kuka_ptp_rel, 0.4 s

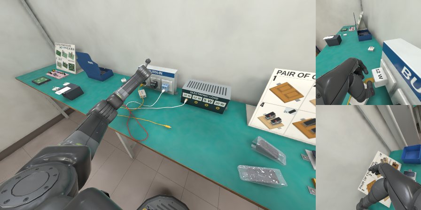R joints 101 62 -52 121 -133 90 -35, 539 -289 431, 86 45 -24, 41 -89 -19, 96, tips 15 -12 123, 21 106 124, 4 106 125, -13 107 122, -28 104 102. L joints 69 39 -42 62 11 -84 111, 685 511 80, 52 8 -85, 9 -99 -3, 11, tips 17 -29 106, 18 -66 108, 7 -43 74, -10 -40 66, -21 -39 60. Torso joints 214. Base. Head 28 37. Camera 131 41 505, 63 38 -68, 47 -88 -6

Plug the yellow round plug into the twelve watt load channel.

R: PTP_REL {A1 -0.08, A2 -0.01, A3 -0.04, A4 -0.12, A5 -0.05, A6 -0.12, A7 -0.04}
L: PTP_REL {A1 -13.43, A2 13.13, A3 7.36, A4 24.09, A5 8.65, A6 4.97, A7 2.39}
L: GRIP(10.9)
